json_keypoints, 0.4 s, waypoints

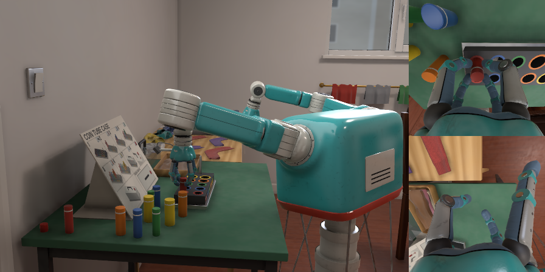R 619 -205 151, 25 4 -97, -97 9 -24, 31, tips 0 -22 123, 90 0 114, 0 22 123, -96 0 108. L 372 375 84, 0 -1 -100, 100 -7 0, 28, tips 0 21 123, 20 0 123, 0 -21 123, -21 0 123. Base. Camera -619 1163 481, 73 -65 -19, -66 -75 1
{"right": {"points": [589.3, -210.0, 267.2, 643.4, -207.3, 157.2, 594.6, -202.8, 144.9], "thumb": [0.0, -22.2, 123.2], "index": [89.8, 0.0, 114.0], "middle": [0.0, 21.7, 123.2], "ring": [-96.2, 0.0, 108.3]}, "left": {"points": [371.6, 375.4, 204.5, 395.9, 373.0, 84.5, 347.9, 376.1, 84.4], "thumb": [0.0, 20.8, 123.3], "index": [20.0, 0.0, 123.4], "middle": [0.0, -20.7, 122.9], "ring": [-21.1, 0.0, 122.9]}, "base": [0.0, 0.0, 0.000]}

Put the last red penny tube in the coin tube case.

{"right": {"points": [588.7, -210.0, 267.0, 643.4, -207.3, 157.3, 594.6, -202.9, 144.8], "thumb": [0.0, -22.1, 123.2], "index": [93.6, 0.0, 110.6], "middle": [0.0, 21.7, 123.3], "ring": [-95.8, 0.0, 108.8]}, "left": {"points": [371.3, 375.3, 210.2, 400.0, 372.8, 90.3, 343.2, 376.2, 90.2], "thumb": [0.0, 26.1, 123.2], "index": [26.4, 0.0, 123.4], "middle": [0.0, -26.0, 123.0], "ring": [-25.5, 0.0, 123.0]}}
